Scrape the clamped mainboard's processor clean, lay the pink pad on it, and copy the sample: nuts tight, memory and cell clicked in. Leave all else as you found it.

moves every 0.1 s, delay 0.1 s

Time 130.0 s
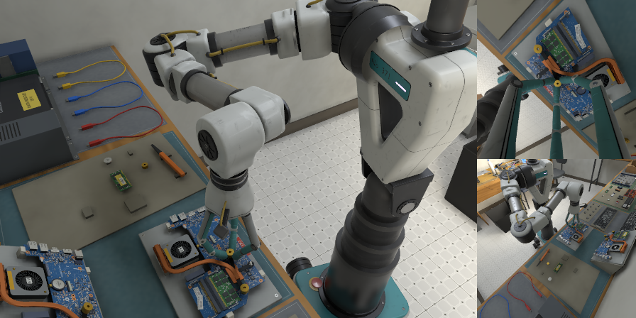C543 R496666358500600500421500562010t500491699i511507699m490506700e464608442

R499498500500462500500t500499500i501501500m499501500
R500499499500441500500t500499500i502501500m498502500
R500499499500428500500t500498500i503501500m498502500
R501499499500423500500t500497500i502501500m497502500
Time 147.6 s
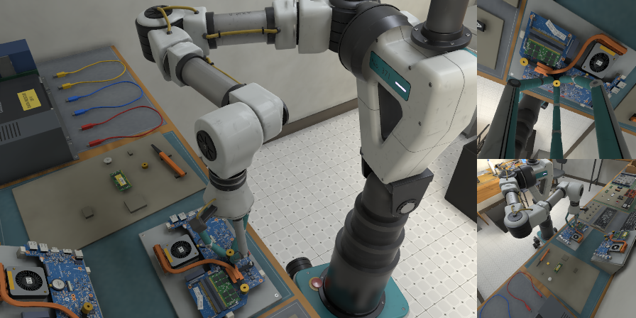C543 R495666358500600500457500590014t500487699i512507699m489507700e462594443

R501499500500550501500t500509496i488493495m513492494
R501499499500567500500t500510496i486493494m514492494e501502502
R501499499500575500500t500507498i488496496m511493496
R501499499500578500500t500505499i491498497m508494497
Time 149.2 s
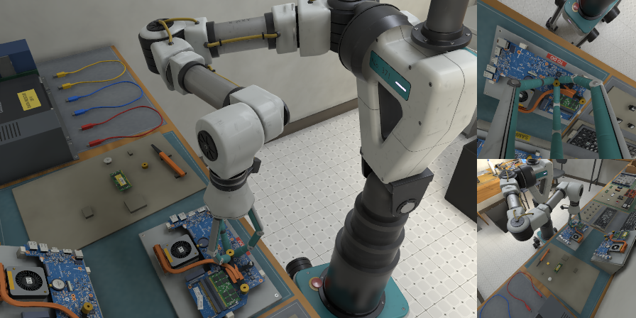C543 R495666358500600500536500407010t500488698i511505698m491506699e462601442

R501499499500579500500
R501499499500579500500e501506502
R501499499500579500500i486496495m512490495
R501498499500578500500
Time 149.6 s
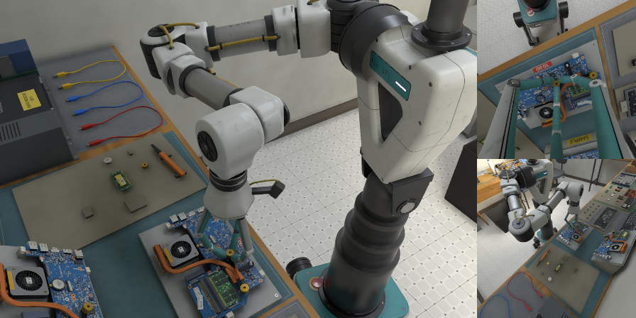C543 R495666358500600500460500409010t500488698i511505698m490506699e463604442

R501499500500578500500
R501499500500579500500
R501499500500579500500
R501499500500579500500i486496495m514492494
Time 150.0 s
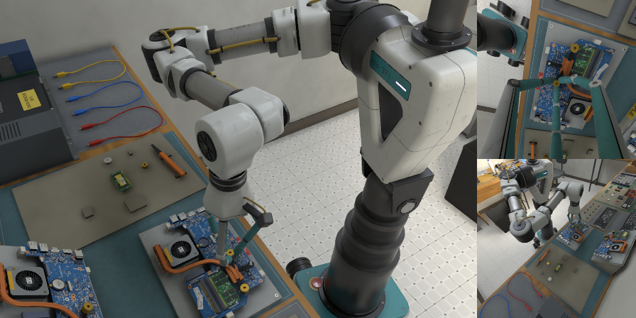C543 R495666358500600500404500474010t500488698i510506698m490505699e463606442

R501499500500575500500e502507501
R502499500500554500500
R502499499500530501500
Rt500507498i489497497m511492496
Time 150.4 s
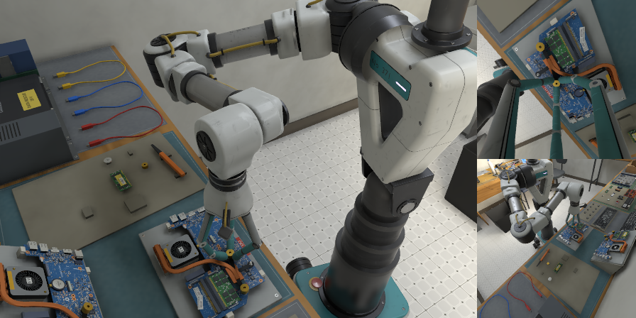C543 R495666358500600500418500557010t500488698i510506698m490506699e464609442

Rt500505498i491499497m509494496
R501498500500501500500
Ri490498497
Rt500505499
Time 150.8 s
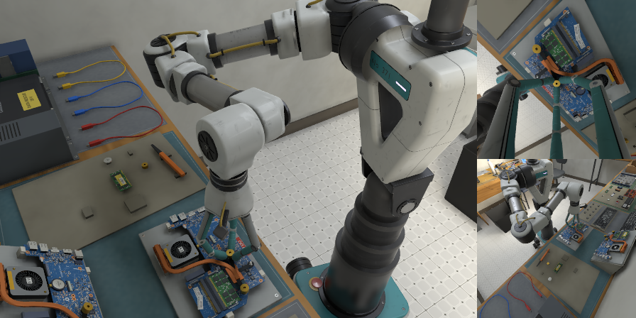C543 R495666358500600500421500561011t500488698i510507699m490506699e464609442

Rt500503499i495499498m505497498
R501499499500499500500t500501500i501500500m500501500
R501499499500485500500t500499500m499501500
R501499499500462500500t500499500i501501500m498501500
R501499500500441500500t500498500i501501500
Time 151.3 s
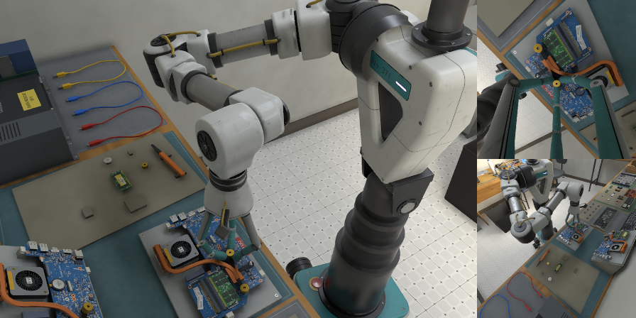C543 R495666358500600500416500555014t500487699i512507699m488507699e464609442

R501499500500428500500
R501499500500423500500
R502499500500422500500i501501500m499501500
R502499499500422500500t500499500m498501500
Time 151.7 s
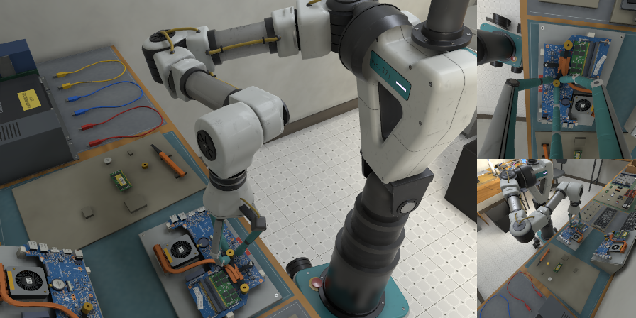C543 R495666358500600500402500479017t500485699i513508699m487507699e464607442

R501499499500421500500i502501500e498489502
R501499499500421501500t500498501
R501499500500421501500
R501499500500421500500
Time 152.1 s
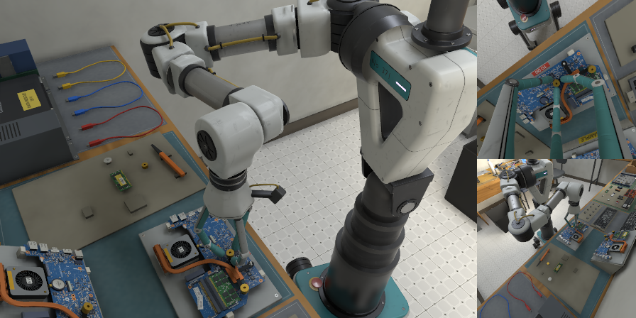C543 R495666358500600500455500411020t500484699i514509699m486508699e463604442

R501499499501422500500
R501500499501422500500
R501500499500422500500
R501499499500421500500
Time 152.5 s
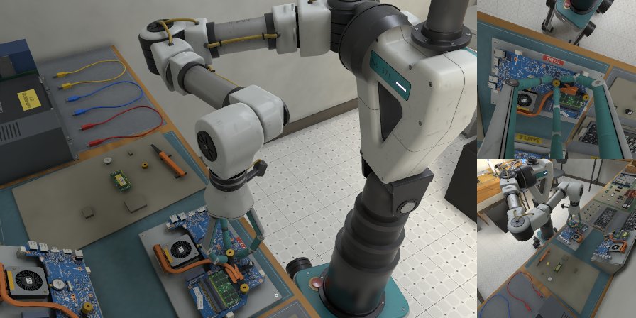C543 R495666358500600500541500409021t500483700i515509699m486508699e463601442

R501499500500421500500
R501499499500421500500e499491502
R502499499500421500500
R501499500500421500500
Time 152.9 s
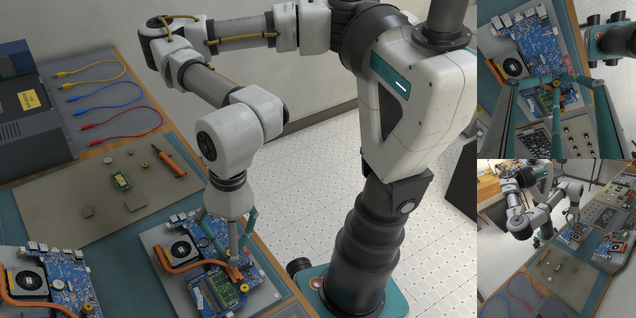C543 R495666358500600500597500475021t500483700i515509699m486508699e462599442

R501499500500421500500
R501499500500422500500
R501499499500422500500
R501499499500422500500
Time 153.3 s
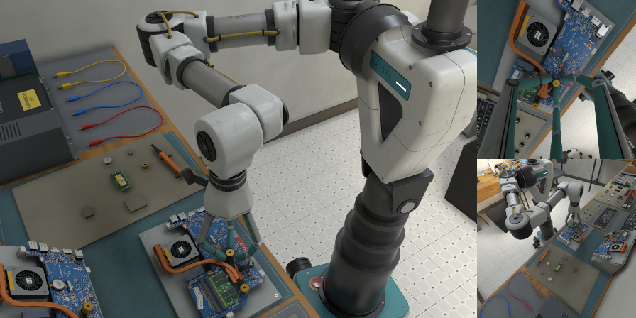C543 R495666358500600500581500559021t500483700i515509699m486508699e462597443

R501499499500421500500e499493502
R501499499500421500500
R501499499499421500500
R501499501502435500500t500499500
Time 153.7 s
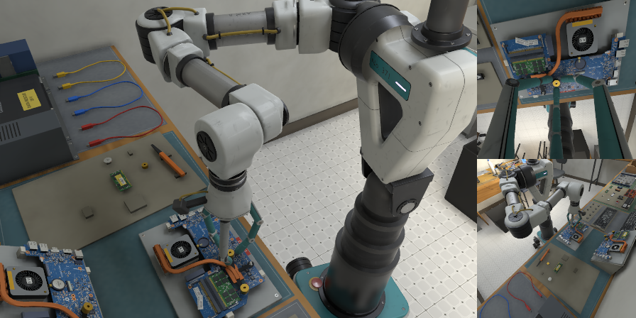C543 R495666358500600500505500600021t500484700i515509699m486508699e462595442

R500498503507458502500
R500498504510492503500
R501498503511527503500
R501498502509552502500t500501500e500494489
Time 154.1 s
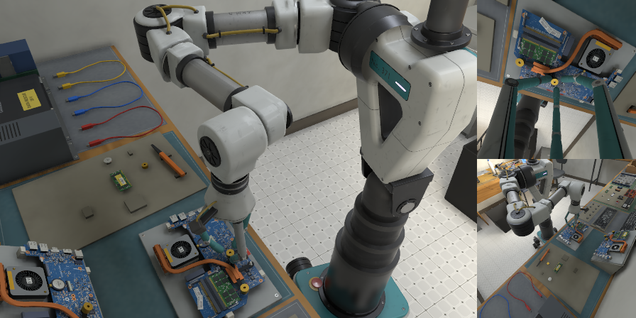C543 R495666359498600506462494592022t500482700i515509699m486508699e462592439

R502499502506566501500t500503499
R502499502503571500500t500504499
R503500502501572500500t500505499
R503500502501573500500t500506499e499503520
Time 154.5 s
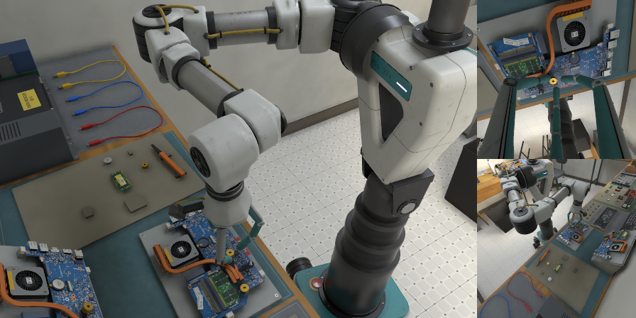C543 R496665360505599513534487593023t500479700i515509699m486508699e462591436

R505500502500573500500t500507499
R506499501500573500500t500508498
R507499500500573500500t500508498
R507500498500572499500t500509498
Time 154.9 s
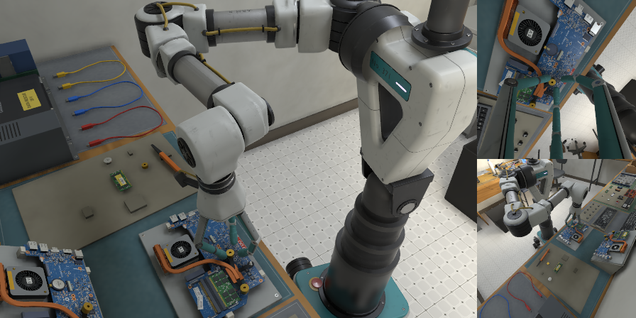C543 R497665359512599505591487539023t500479700i515509699m486508699e462592443

R507500496500572499500t500510498e501503518
R506499494500572499500t500510497
R505499492500573499500t500510497
R504499491499573499500t500510497
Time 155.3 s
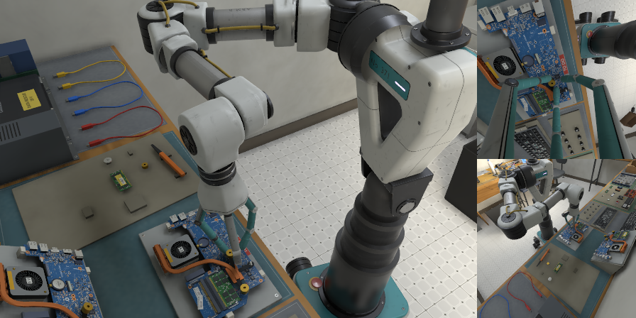C543 R498665358512599495591487460022t500481700i515509699m486508699e462593448

R502499491499573500500t500510497
R501499492499572500500t500511497
R500499492499572500500t500512497
R498499492499572500500e500507495
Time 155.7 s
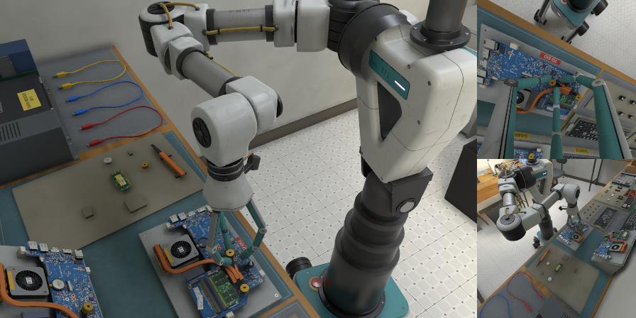C543 R497666356504599488533487406023t500480700i515509699m486508699e462595450

R497499493499572500500t500513496e500506492
R496499494498560500500e501505492
R498499494498539500500t500514496
Rt500515496
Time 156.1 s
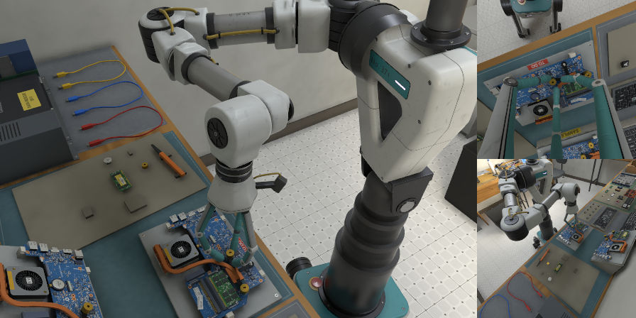C543 R495666356494599489461487409023t500480700i515509699m486508699e462597447

hold
Rt500516495
Rt500517495
hold
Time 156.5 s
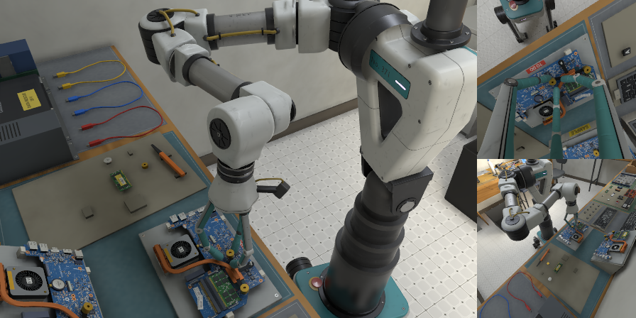C543 R495666356493599489452487413023t500480700i515509699m486508699e462597446

R500498494t500518495
R500498494499506501500
R498498495499519501500t500519494
R497498495499532501500
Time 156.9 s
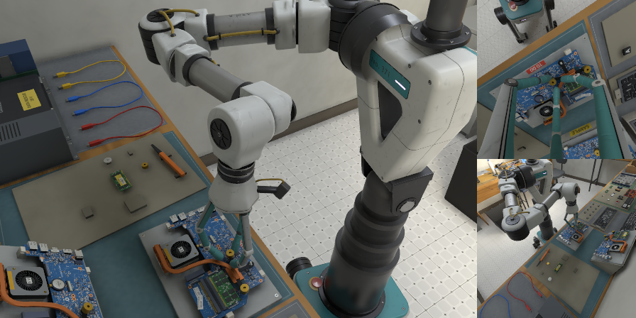C543 R495666356493599489449487415023t500480700i515509699m486508699e462597446

R496498495498540500500t500519494
R496498495498544501500t500520494
R496498496498545501500
R494498498499546501500
